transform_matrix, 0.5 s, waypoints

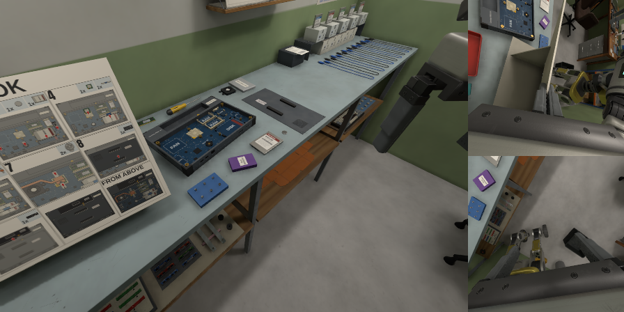R 305 -265 1140, 0 0 -100, 0 -100 0, 110. L 382 383 1166, -9 -65 -75, -73 -47 50, 3. Base. Camera 120 -2 1313, 69 -2 -72, -3 -100 0
right matrix: 1.000 -0.003 0.001 0.305 -0.003 -1.000 -0.001 -0.265 0.001 0.001 -1.000 1.140; gripper: 0.110
left matrix: 0.676 -0.731 -0.093 0.382 -0.597 -0.468 -0.652 0.383 0.433 0.496 -0.753 1.166; gripper: 0.003
base: 0.000 0.000 0.000

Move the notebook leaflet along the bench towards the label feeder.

right matrix: 1.000 -0.002 0.001 0.305 -0.002 -1.000 0.000 -0.266 0.001 0.000 -1.000 1.140
left matrix: 0.678 -0.729 -0.096 0.383 -0.596 -0.467 -0.654 0.382 0.431 0.500 -0.751 1.167; gripper: 0.000
base: 0.003 0.000 -0.132
